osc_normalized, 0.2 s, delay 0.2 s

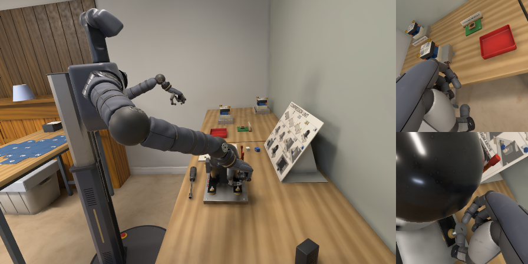R 513 -374 59, 0 0 -100, 95 31 0, 9, tips 17 30 107, 18 63 108, 6 45 64, -10 42 57, -22 41 52. L 430 480 232, 0 0 -100, -100 0 0, 17, tips 17 -24 107, 17 -70 108, 6 -43 74, -10 -40 66, -21 -39 59. Base. Camera 219 -1053 538, 20 92 -32, 97 -24 -8

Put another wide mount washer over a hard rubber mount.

[0.006, 0.001, -0.038, 0.000, 0.000, 0.000, 1.00, 0.000, 0.000, 0.000, 0.000, 0.000, 0.000, 0.000, 0.000, 0.000, 0.000, 0.000, 0.000, 0.000, 0.000, 0.000, 0.000, 0.000, 0.000, 0.000, 0.000, 0.000, 0.64, 0.000, 0.000, 0.000, 0.000, 0.000, 0.000, 0.000, 0.000, 0.000, 0.000, 0.000, 0.000, 0.000, 0.000, 0.000, 0.000, 0.000, 0.000]
